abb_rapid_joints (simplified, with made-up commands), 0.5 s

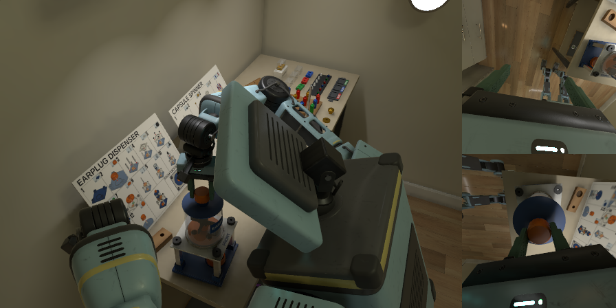R joints 138 24 -88 104 -67 96 -25, 427 -64 296, -2 0 -100, 96 28 -2, 43. L joints 11 135 35 113 135 -84 41, 398 291 355, 0 -1 -100, 0 -100 1, 110. Torso joints 410. Base. Camera 41 583 1048, 33 -70 -63, -91 -43 1
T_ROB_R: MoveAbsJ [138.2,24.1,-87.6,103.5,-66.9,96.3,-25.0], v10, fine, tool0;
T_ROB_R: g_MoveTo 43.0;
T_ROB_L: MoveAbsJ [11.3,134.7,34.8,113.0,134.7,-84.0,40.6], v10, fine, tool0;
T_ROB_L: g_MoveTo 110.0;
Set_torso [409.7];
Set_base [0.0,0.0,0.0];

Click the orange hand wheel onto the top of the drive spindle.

T_ROB_R: MoveAbsJ [138.2,24.1,-87.6,103.7,-67.0,96.3,-24.8], v10, fine, tool0;
T_ROB_R: g_MoveTo 56.0;
Set_base [0.1,0.1,0.0];
